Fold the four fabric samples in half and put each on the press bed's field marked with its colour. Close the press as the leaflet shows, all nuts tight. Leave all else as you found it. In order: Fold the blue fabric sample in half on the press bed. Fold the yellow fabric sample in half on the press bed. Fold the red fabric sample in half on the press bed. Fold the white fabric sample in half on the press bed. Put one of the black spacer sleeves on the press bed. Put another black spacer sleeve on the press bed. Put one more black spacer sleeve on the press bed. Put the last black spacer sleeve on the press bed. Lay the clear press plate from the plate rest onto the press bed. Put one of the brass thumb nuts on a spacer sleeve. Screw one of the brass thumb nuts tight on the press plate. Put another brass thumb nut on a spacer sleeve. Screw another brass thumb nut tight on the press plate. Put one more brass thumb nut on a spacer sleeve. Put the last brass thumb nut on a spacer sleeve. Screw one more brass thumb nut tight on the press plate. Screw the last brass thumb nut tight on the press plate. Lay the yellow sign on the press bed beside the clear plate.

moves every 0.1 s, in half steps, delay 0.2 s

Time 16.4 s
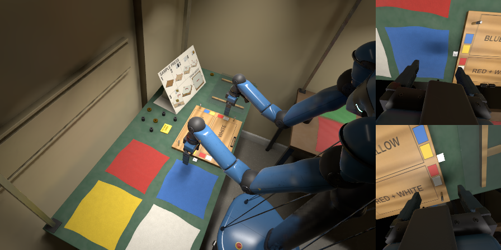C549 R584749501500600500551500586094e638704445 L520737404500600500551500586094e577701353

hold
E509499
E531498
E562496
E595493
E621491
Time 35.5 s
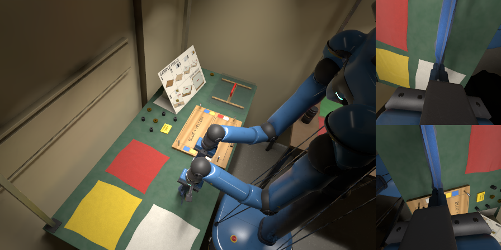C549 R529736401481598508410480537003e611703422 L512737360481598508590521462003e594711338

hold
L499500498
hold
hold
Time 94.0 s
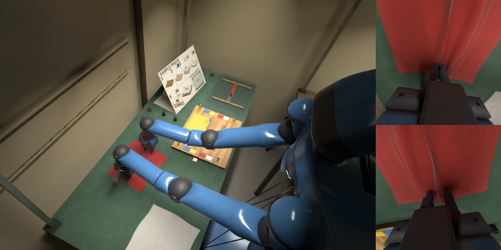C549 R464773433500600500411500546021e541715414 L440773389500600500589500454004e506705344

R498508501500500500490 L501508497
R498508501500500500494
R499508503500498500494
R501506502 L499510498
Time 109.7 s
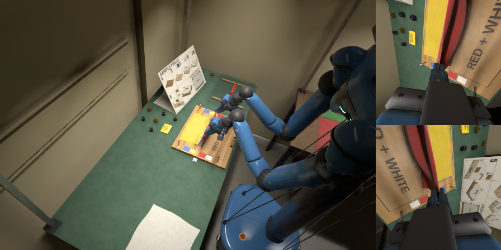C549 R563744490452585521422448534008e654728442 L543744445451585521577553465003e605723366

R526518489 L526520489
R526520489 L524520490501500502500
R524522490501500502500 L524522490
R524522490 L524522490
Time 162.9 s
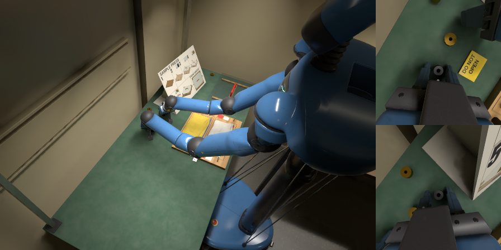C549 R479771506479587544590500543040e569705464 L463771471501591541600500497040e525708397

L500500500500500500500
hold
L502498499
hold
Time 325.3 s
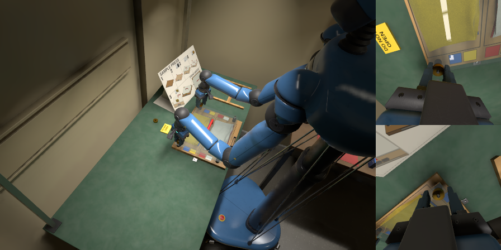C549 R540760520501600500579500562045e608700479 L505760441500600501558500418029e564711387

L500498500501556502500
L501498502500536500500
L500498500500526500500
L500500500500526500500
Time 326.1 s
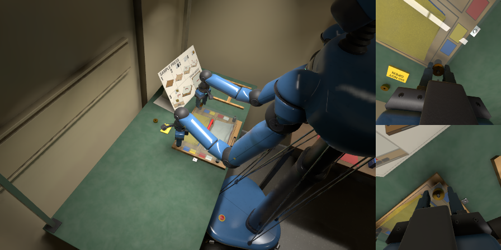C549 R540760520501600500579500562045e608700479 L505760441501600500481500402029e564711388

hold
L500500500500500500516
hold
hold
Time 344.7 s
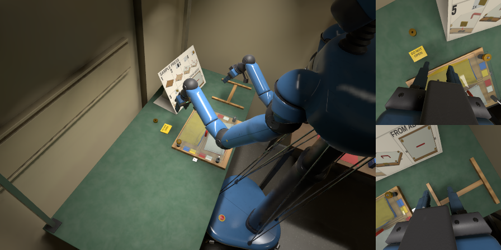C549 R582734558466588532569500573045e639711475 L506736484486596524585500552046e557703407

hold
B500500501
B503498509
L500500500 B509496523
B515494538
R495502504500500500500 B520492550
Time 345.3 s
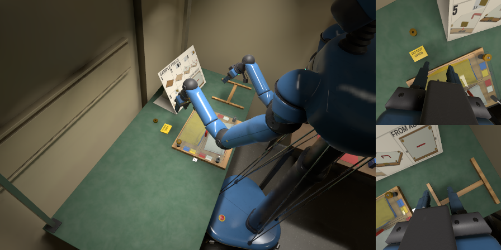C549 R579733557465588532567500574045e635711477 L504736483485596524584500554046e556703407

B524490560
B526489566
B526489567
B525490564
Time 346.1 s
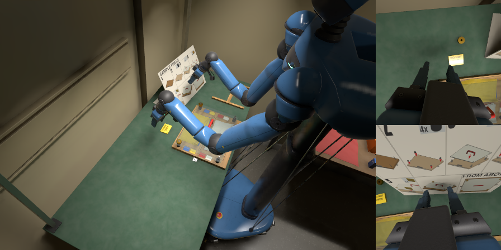C549 R512734546456588517536500593045e597711491 L469737449478596517559500581046e546703398

hold
hold
hold
hold
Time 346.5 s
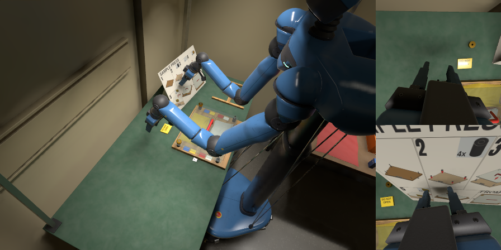C549 R507734544456588516533500594045e593711491 L467737446477596516557500582046e546703397

hold
R500500500 L499500502
R513490501500504500500 L498494509500502500500
R530476502501508502500 L497488518498504499500
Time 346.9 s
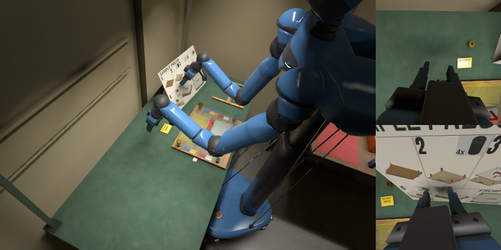C549 R507733544456588516533500594045e593711491 L467736446477596516557500582046e546703397

R545464504501510504500 L495482526497506497500
R555456510501514502500 L495478535497508497500
R556454524501516502500 L493474541497508497500
R554452539503516503500 L492472546497510497500
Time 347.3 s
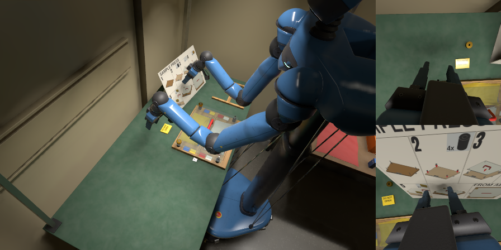C549 R516726545456587520541500591045e597712490 L466733452480597515560500580046e542700401

R548454553503508503500 L495472543497510497500
R541460565501498504500 L498474538497508497500
R541464572501496504500 L498476532498506499500
R541468572503496503500 L499478527498506499500
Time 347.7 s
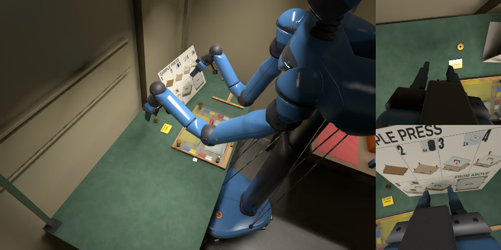C549 R527716556454586523546500589045e597712494 L465727461483598514566500575046e536694408

R541472572503496503500 L501480527498506499500
R543474571501496504500 L499480525498506499500
R543474571501496504500 L501480525497506497500
R543476573503496503500 L503478526497506497500
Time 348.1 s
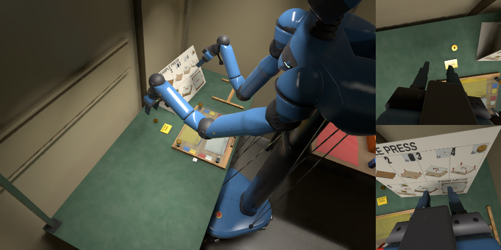C549 R535711570451584523543500590045e597709504 L465723467485598513569501573046e533689413

R541478574503496503500 L503476526498506499500
R541478574503496503500 L504474528498506499500
R535480575503494503500 L504470530497508497500
R526480578501490502500 L507468531497508497500
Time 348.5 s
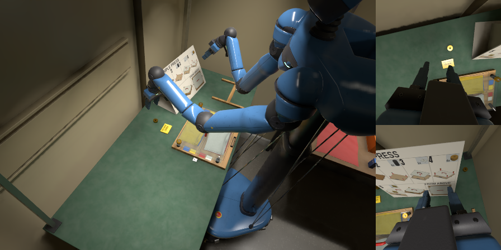C549 R544706587448582522540500592045e598705516 L465718473487599511572502569046e531684418

R514480581501490502500 L509470531497508497500
R505482584502490501500 L508470529497508497500
R494486585502490501500 L508468529498508499500
R487486580501490502500 L508468529498506499500
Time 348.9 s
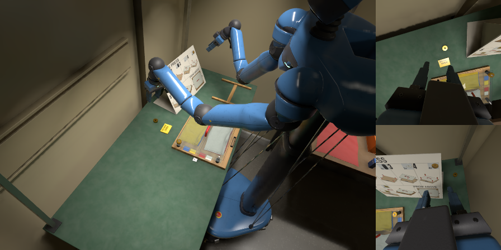C549 R549701605445581519533501594045e598696531 L466712479490599509576502565046e528677423

R487488572501492502500 L508472523498506499500
R488492560502492501500 L507476519498506499500
R490494544 L506482515
R492494531502498501500 L505486509499502498500
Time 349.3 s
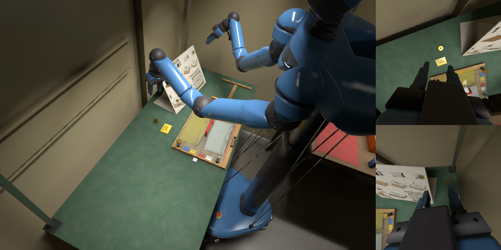C549 R547699622442580515526501597045e597684544 L468705485492599508580502561046e527671428

R496498514 L501494504
R499498502500500500500
hold
hold
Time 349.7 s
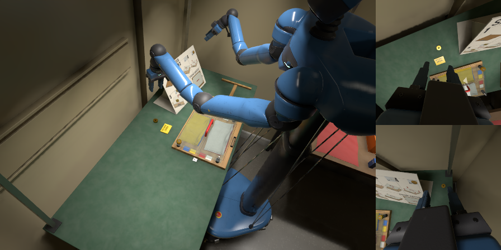C549 R546698628441580514524500597045e596681547 L469703487493599507580502559046e527669429

hold
R500500500 L502498499
R500502500 L502500499
R500510500e500510500 L500510500e500510500
R499520498e500522500 L500520500e500522500
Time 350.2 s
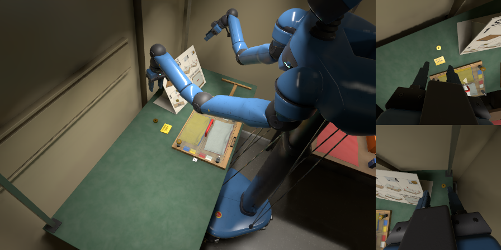C549 R546698628442580514524500597045e596681547 L469703487493599507580501559046e527669429

R499530498e500532500 L500530500e500532500
R500538500e500538500 L500538500e500538500
R500546500e500542500 L500546500e502544499
R500550500e501544498 L500550500e502546499
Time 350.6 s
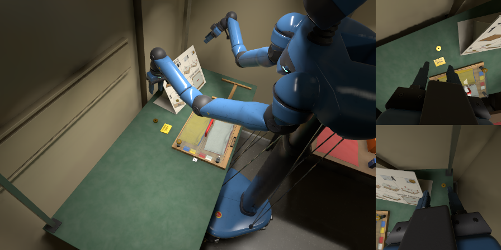C549 R546705628442580514524500597045e596687547 L469710487493599507580501559046e527676429

R500546500e499542498 L500546500e502542499
R502540499e500540500 L499540498e500540500
R502538499e500540500 L499538498e500540500
R500538500e500540500 L500538500e500540500
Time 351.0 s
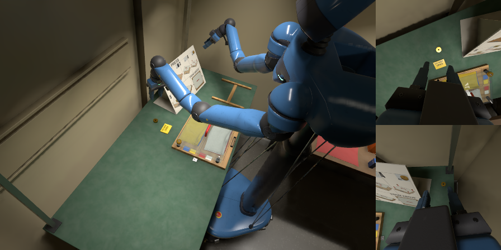C549 R546717628442580514524500597045e596697546 L469722487493599507580501559046e527685429

R500540500e500540500 L500540500e500540500
R500538500e500540500 L500538500e500540500
R500538500e500540500 L502540499e500542500
R500538500e500540500 L500540500e500542500
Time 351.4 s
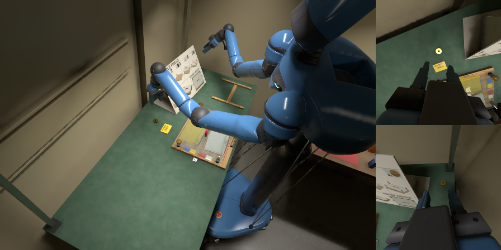C549 R546725628442580514524500597045e596706546 L469730487493599507580501559046e527695429

R499540498e500542500 L500540500e500542500
R499540498e500542500 L500538500e500542500
R500540500e500542500 L500538500e500542500
R502540499e500542500 L500540500e500542500
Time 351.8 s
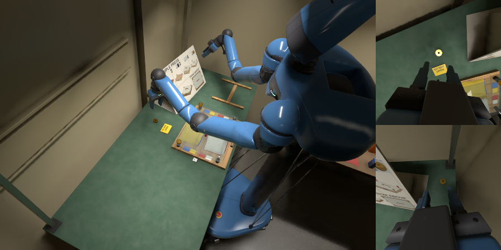C549 R545734628442580514524500597045e596715546 L469739487493599507580501559046e527704429

R502542499e500542500 L502544499e502542499
R500540500e500540500 L501540498e502542499
R500538500e500540500 L499538498e500540500
R500536500e500540500 L500536500e500538500
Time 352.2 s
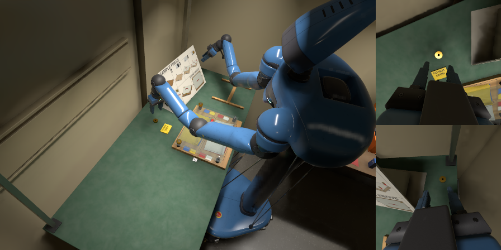C549 R546743628442580514524500597045e596724546 L469748487493599507580501559046e527713429

R500532500e501538502 L500532500e499538502
R500522500e499530502 L500522500e499530502
R502510499e501516502 L500512500e500516500
R501502498
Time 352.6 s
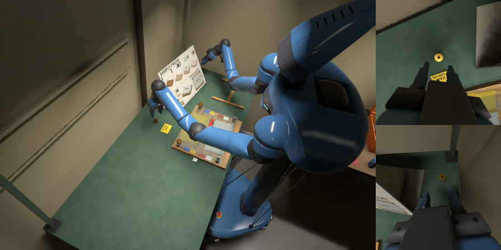C549 R546750628442580514524500597045e596732547 L469755487493599507580501559046e527721429

hold
hold
hold
hold
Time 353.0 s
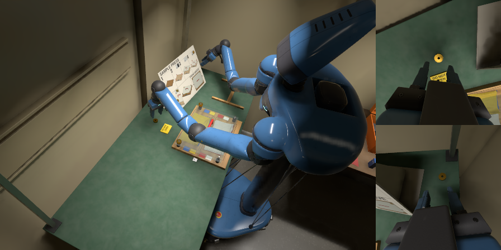C549 R546750627441580514524500597045e596733547 L469755487493599507580501559046e527721429

R491504505500498500500 L500502500500498500500
R482506509500496500500 L498504501498496499500
R473508514500496500500 L497508503497494497500
R468514519500494500500 L497512505497492497500
R464520520500492500500 L495516505496492495500
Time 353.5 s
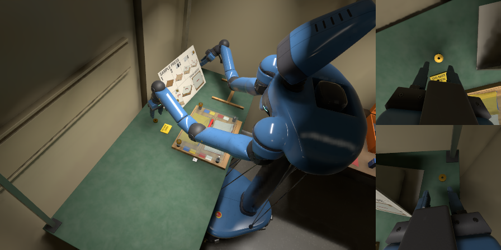C549 R543752629441580513522500598045e594730548 L469756488493600506579501561046e526720430

R464524520502492499500 L495520505496490495500
R466530518502492499500 L499524504495488495500
R467534515500492500500 L501528502495490495500
R472538512500494500500 L500534500496492495500
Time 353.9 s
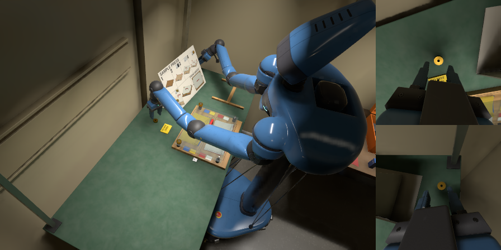C549 R534758634441580509515500599045e590723553 L468761489498600502574501568046e525716432

R477540508502496499500 L500536500499494496500
R483540505 L500534500
R488534503 L500530500
R494526502 L500524500
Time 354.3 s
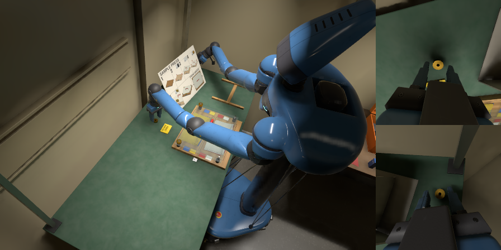C549 R529766636440580507511500599045e587716556 L468768489500600500571500571046e524713433

R496516501 L500516500
R500508500 L500508500
hold
hold
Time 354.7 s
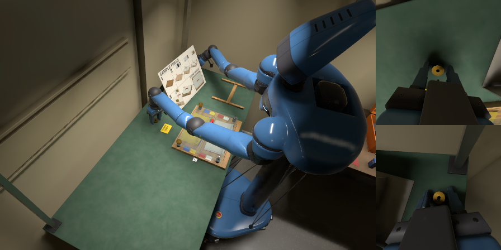C549 R527771636441580507512500599045e586714556 L468773489500600500571500571046e524713432

hold
R500500500500500500460 L501500498498500501460
R500500500500500500460 L501500498498500501460
R500500500500500500460 L500498500500500500460
R499500498500500500462
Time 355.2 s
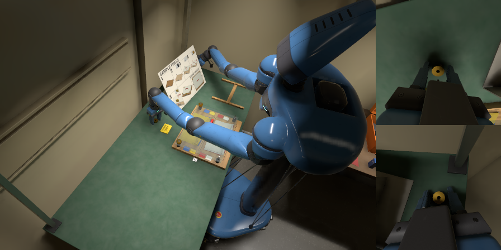C549 R528771636441580507512500599045e586714557 L468773489500600499571500571046e524713433

L500500500
L500500500500500500469
hold
hold
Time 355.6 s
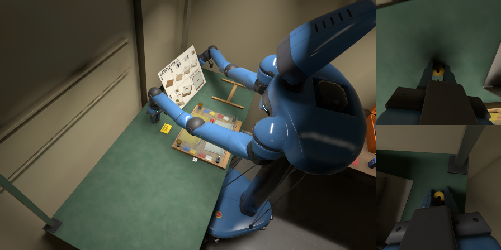C549 R527771636441580507512500599028e586714556 L468773489500600500571500571028e524713433

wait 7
L500502500
hold
hold
R502486501 L500488500
R504472501 L500474500
R510460499 L499458498502500501500
R519454493 L503448495505500505500
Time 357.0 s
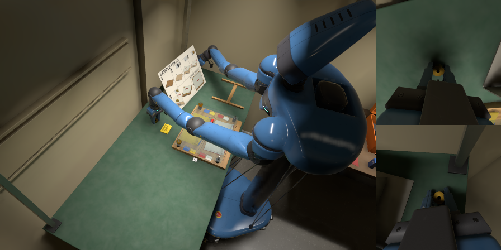C549 R528768636441580507512500599028e587715556 L468770489500600500571500571028e524713433

R529456486 L509444489509498510500
R538462481 L516444481512498513500
R544464477 L518446476514500515500
R547464474 L518448474515500517500
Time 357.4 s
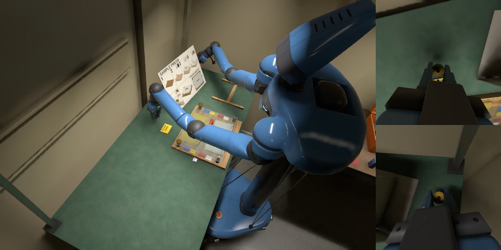C549 R533760634441580508512499599028e590722553 L469760488494600505570500571028e528723429

R543468476 L516454475514500515500
R536472480 L514462477511500511500
R527480484 L510474485508500508500
R520488488 L507482490506500507500
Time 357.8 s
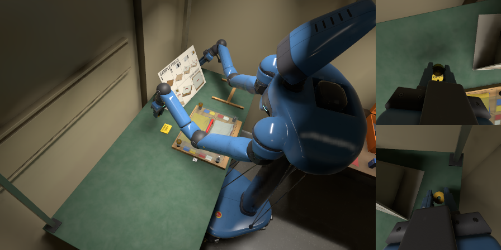C549 R542753629441580508512499599028e595729550 L473749482483597517570500571028e532733423

R510494493
L501496498
R500498500 L500498500500500500500
hold
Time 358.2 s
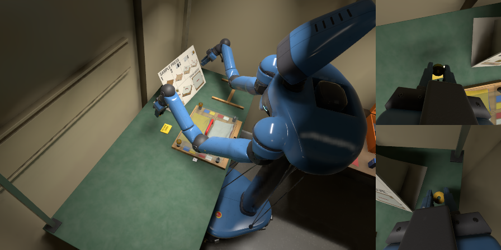C549 R546751627441580507512500599028e596730549 L474746480479596520570500571028e533735422

hold
R500494500 L501496498
R500484500e500486500 L501486498e500488500
R502474499e500474500 L500474500e500474500
R502464499e502464499 L500466500e500464500
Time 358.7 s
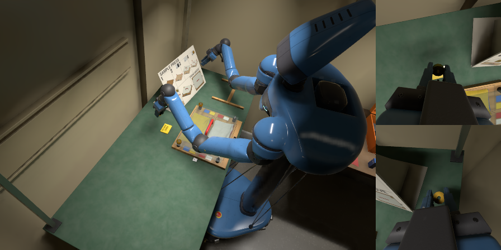C549 R546750627441580507512500599028e596729549 L474745480479596520570500571028e533734422

R502458499e500460500 L502458499e500460500
R500450500e501456502 L502450499e499456502
R499448498e501456502 L500448500e497456503
R499454498e501458502 L499454498e498458501
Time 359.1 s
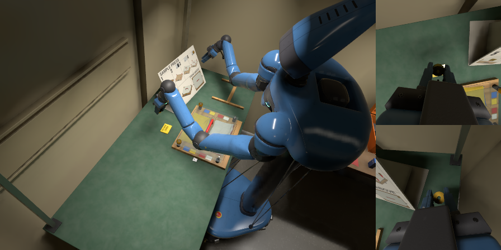C549 R546740627441580507512500599028e596720549 L474735480479596520570500571028e533725423

R500460500e500460500 L499458498e500460500
R500460500e500460500 L500458500e500460500
R502460499e500460500 L500460500e500462500
R502460499e500460500 L500460500e500462500
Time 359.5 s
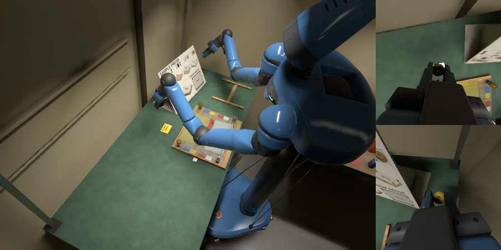C549 R546731627441580507512500599028e596711550 L474726480479596520570500571028e533716423

R502460499e500460500 L500462500e502462499
R500458500e500460500 L500458500e500460500
R500460500e500462500 L502460499e502462499
R499460498e500460500 L502460499e500462500
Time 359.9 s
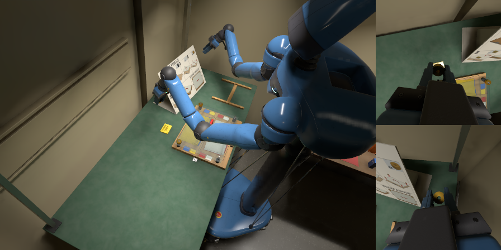C549 R546721627441580507512500599028e596702550 L474717480479596520570500571028e533707423

R501462498e500460500 L500462500e502462499
R502460499e500460500 L499460498e500460500
R500460500e500460500 L501460498e500462500
R500456500e501460502 L502458499e500460500
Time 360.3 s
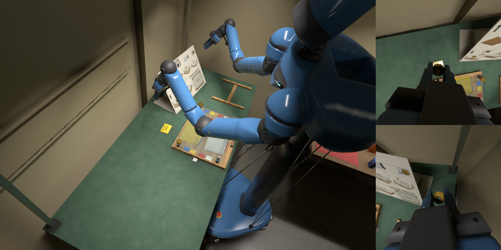C549 R546714627441580507512500599028e596693550 L474709480479596520570500571028e533698423

R500460500e500460500 L500460500e500462500
R502460499e500460500 L500458500e500460500
R501460498e500460500 L500460500e500460500
R499460498e500460500 L500460500e502460499
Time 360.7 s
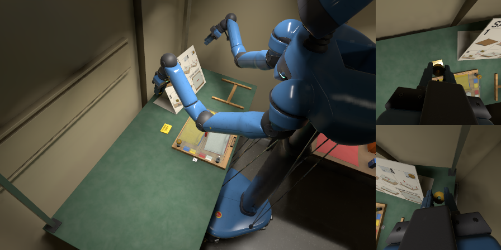C549 R546705627441580507512500599028e596684550 L474700480479596520570500571028e533689423

R500464500e500460500 L501464498e501464498
R502472499e501464498 L501472498e503468497
R502482499e501478498 L500484500e503480497
L500494500
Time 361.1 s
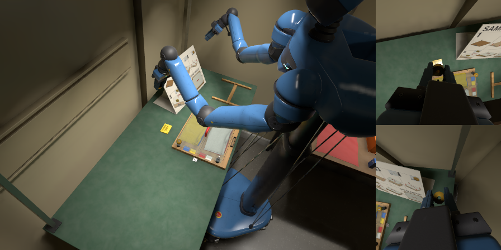C549 R546696627441580507512500599028e596676549 L474691480479596520570500571028e533681422

hold
hold
hold
hold
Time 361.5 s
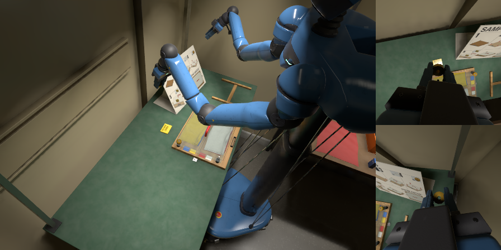C549 R546696627441580507512500599028e596675549 L474691480479596520570500571028e533680422

R500500479 L507512490
R499504459 L516528481498498499500
R497510438500498500500 L522544473497498497500
R496514424 L524554468496498495500
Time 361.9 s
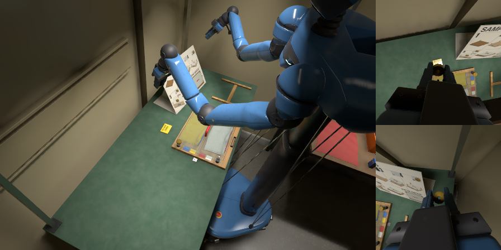C549 R546696623441580508512499599028e597679546 L475694479479596519570501572028e535683421

R492520413498496501500 L527560463496498493500
R491522407 L531560462494498493500
R488526406 L533556464495496495500
R486528406500498500500 L532552464495496495500
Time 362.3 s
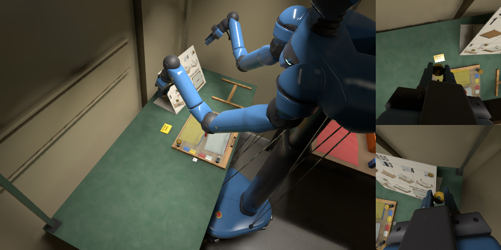C549 R545700607441580506510500599028e597691533 L480705472483597517569500573028e541691414

R487532408500496500500 L530548465496498495500
R486534411 L530544467496498495500
R484536411 L530542467496498495500
R482538412498498501500 L530540467496498495500
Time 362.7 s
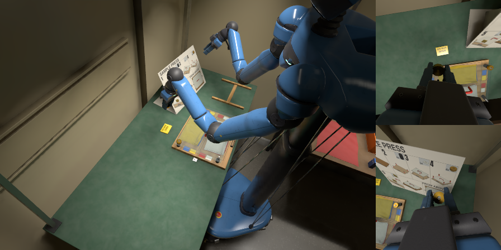C549 R541707585441580506509499600028e598702517 L488718463486598513567500574028e548698407

R482538412 L530540467495498495500
R484538413 L532538464495498495500
R485538415501498502500 L533538464496496495500
R482540414 L533536464496496495500
